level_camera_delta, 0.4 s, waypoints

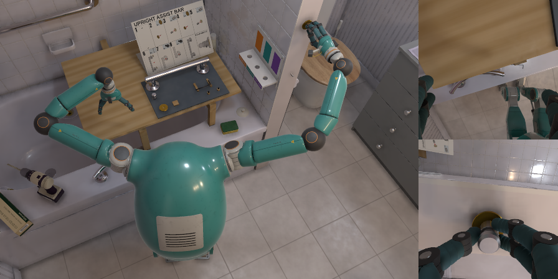R 438 1007 1168, -41 0 91, -13 -99 -6, 13, tips 0 -17 145, 12 12 145, -12 15 146. L -415 1355 998, 0 100 0, 100 0 7, 126, tips 0 75 145, 12 -74 147, -12 -74 147. Base. Camera 2329, 2 85 53, 100 -2 0

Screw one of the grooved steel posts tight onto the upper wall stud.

R498496501476499556487t500517493i500491497m500487495 L499500500 B500500500
